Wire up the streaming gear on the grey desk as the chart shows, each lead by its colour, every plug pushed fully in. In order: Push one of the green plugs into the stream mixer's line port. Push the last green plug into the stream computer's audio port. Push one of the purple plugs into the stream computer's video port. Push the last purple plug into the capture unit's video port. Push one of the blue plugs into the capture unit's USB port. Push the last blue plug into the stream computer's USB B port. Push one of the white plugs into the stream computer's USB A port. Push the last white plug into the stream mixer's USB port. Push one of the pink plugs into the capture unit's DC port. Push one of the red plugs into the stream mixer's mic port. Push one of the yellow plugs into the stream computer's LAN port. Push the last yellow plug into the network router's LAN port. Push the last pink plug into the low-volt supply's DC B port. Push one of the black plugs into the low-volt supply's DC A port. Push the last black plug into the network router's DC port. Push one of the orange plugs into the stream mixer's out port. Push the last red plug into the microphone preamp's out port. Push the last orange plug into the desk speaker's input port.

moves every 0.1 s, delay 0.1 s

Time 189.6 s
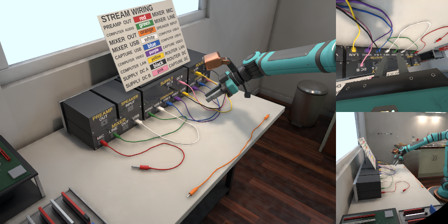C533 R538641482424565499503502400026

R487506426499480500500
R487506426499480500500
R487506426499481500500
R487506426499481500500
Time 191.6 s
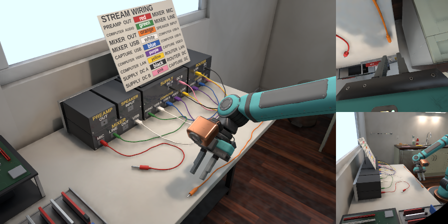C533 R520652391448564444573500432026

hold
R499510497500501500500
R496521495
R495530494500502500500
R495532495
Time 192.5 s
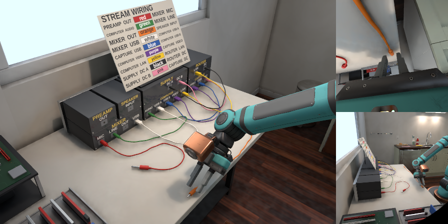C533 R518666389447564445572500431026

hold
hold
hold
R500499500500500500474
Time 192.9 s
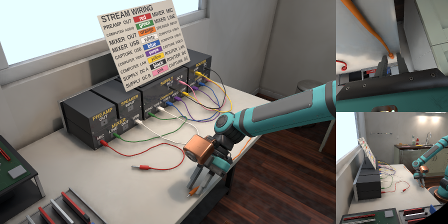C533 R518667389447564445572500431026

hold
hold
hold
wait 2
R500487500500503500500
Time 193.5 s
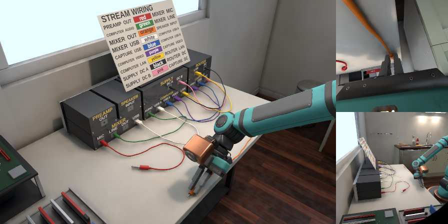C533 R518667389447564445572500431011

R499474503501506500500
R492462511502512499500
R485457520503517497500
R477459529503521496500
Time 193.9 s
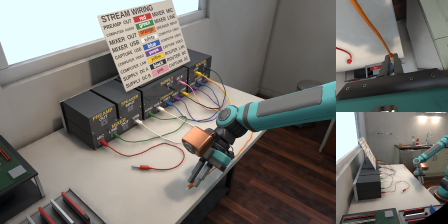C533 R516657392442566452564500423011

R473461535504522495500
R471464539504523495500
R470466540503524495500
R470469540503525495500
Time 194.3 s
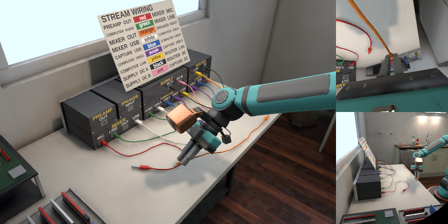C533 R506645405437572470541499409011

R470474541502525496500
R470480541502525497500
R469486542501525498500
R469493542501525500500
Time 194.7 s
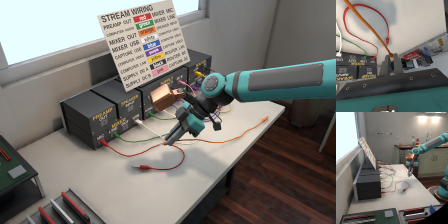C533 R495637419435575490514499401011

R470499542501525501500
R470507542501525503500
R471513541501524504500
R471520541501524506500
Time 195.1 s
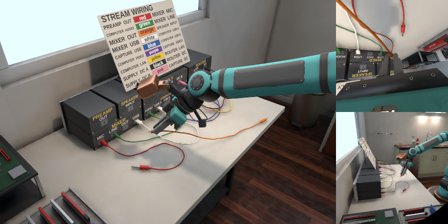C533 R485639433433574509485499401011

R472525540502524507500
R473528539503524507500
R475528537504523507500
R478524532504520506500
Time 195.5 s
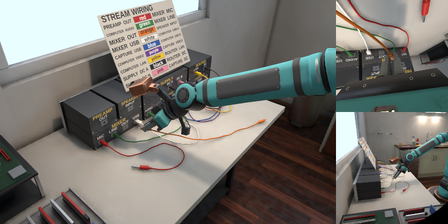C533 R475648446433569529459499409011

R482520525503516505500
R487515519502512503500
R490512514502509502500
R492509511502507502500
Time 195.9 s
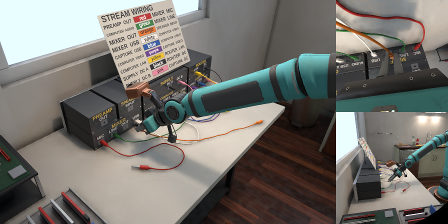C533 R470654454436565542444499417011

R493508509501506502500
R494508508500505501500
R495507507500505501500
R495508506500505500500
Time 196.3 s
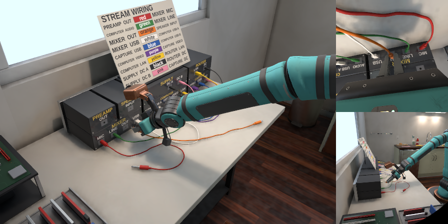C533 R467657457438564546439499421011

R494509506501505500500
R493509507501505500500
R492508508501505501500
R492506509500504501500
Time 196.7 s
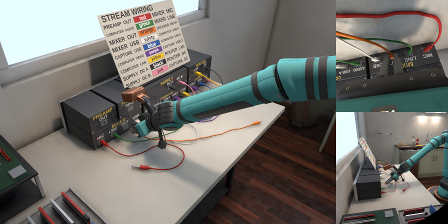C533 R465660459441563550435499424011

R492505508500503500500
R494502507500502500500
R496500504
hold
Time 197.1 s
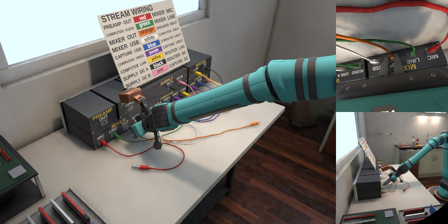C533 R462662461442563552433499426011

hold
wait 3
R501499501
hold
hold
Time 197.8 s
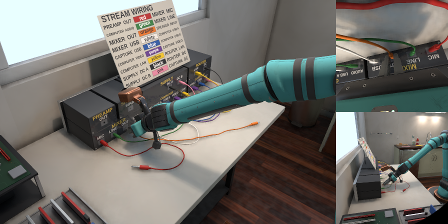C533 R462662462442563552433499426011

hold
R501498500
R500498501501500499500
R499498502
R498498503
R497498503
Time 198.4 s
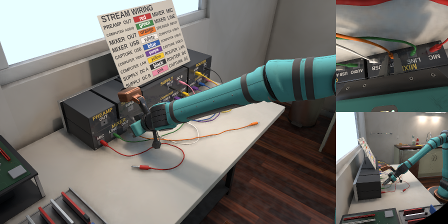C533 R461662462443563552433500426011

R497498504
R495499505
R493499507
R492498508
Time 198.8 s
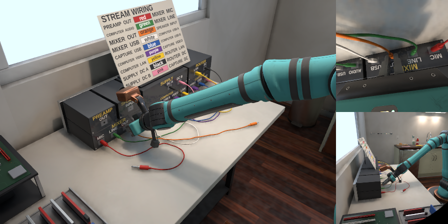C533 R460662464443563552433500426011

R491498509
R493498507
hold
R499498501
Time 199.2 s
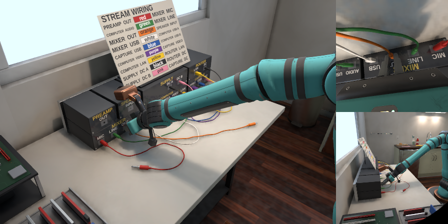C533 R458662465444564552433500426011

R502498500
R502498499
hold
hold
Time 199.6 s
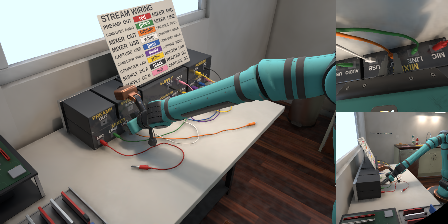C533 R458662465443563552433500426011

hold
hold
R502498500500500500512
hold
hold
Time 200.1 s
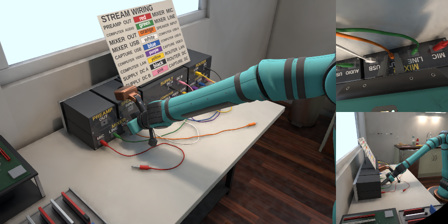C533 R458662465443563552433500426023

hold
R501497499
R504488495
R508478491
R514471482500497501500
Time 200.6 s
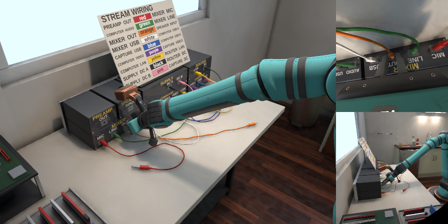C533 R459660464443563552433500426023

R517470475500493500506
R517476471500490500500
R516482470500489500500
R515489471499489500500
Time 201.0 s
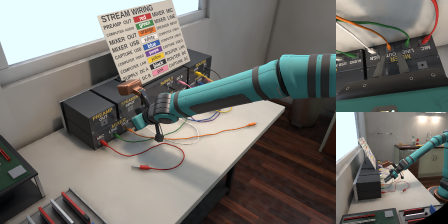C533 R464651456439563548439501421029

R513491473499489500500
R513492473499489500500
R513493472500489500500
R515493470500489500500
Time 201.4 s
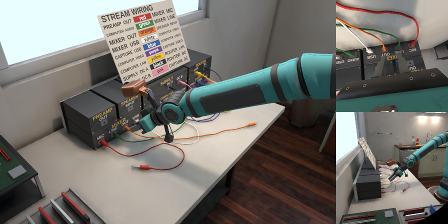C533 R469649447434564539449500414029

R516495468500488499500
R518495464500486500500
R520498458499484500500
R523500452499481500500
